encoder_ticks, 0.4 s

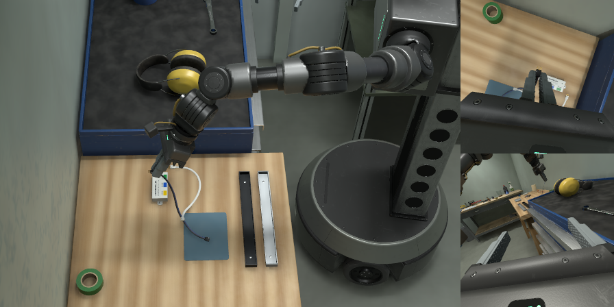R joints 35 43 -28 133 -43 4 -104, 433 -71 130, 18 98 -7, 98 -18 -4, 110. L joints -45 139 19 65 -46 23 -49, 658 625 160, 43 23 -87, 30 -95 -9, 9. Torso joints 639. Camera 382 1719 1634, 6 -62 -78, -99 -13 3
2444,2533,1735,3556,1554,2098,859,110,1531,3627,2268,2785,1528,2312,1494,9,639

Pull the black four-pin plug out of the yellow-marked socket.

2444,2533,1735,3556,1553,2097,860,110,1600,3629,2270,2766,1505,2266,1567,0,639
